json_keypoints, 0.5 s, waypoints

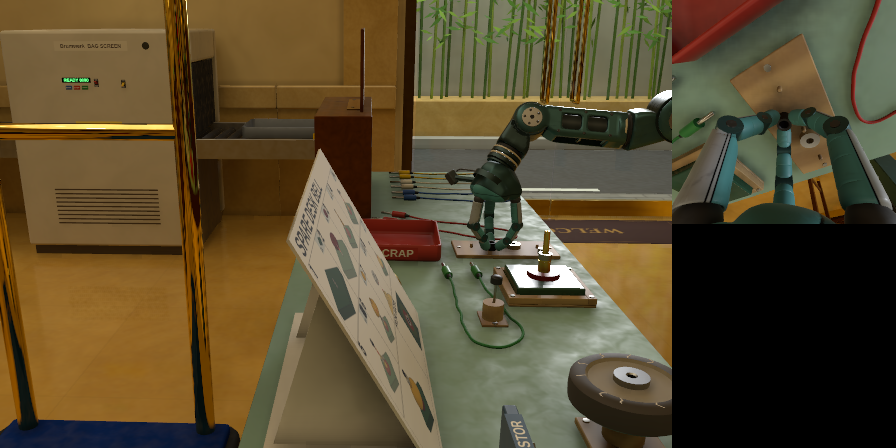R 359 -410 905, -1 0 -100, -91 40 0, 13, tips 0 -15 152, 13 8 152, -12 7 152. Base. Camera 1518 109 1323, -75 -59 -29, -62 79 0
{"arm": {"points": [360.1, -409.4, 1025.4, 374.3, -416.6, 905.3, 344.4, -403.4, 905.4], "thumb": [0.0, -14.6, 152.1], "index": [13.0, 7.5, 151.9], "middle": [-12.4, 7.1, 152.0]}, "base": [0.0, 0.0, 0.000]}

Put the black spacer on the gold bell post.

{"arm": {"points": [359.5, -394.7, 1063.9, 374.2, -407.4, 945.0, 355.5, -400.4, 943.6], "thumb": [0.0, -7.6, 148.8], "index": [2.4, 1.8, 146.4], "middle": [-1.7, 1.3, 146.5]}}
